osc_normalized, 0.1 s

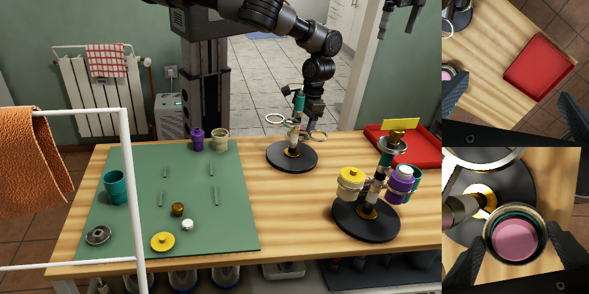R 461 60 78, -2 -14 -99, -98 18 -1, 77. L 562 264 393, 0 0 -100, 0 100 0, 110. Base. Camera 1112 -619 647, -71 40 -58, 50 87 0

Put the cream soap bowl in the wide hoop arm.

[0.000, 0.000, 0.000, 0.000, 0.000, 0.000, -0.61, 0.000, 0.000, 0.000, 0.000, 0.000, 0.000, -1.00, 0.000, 0.000, 0.000]
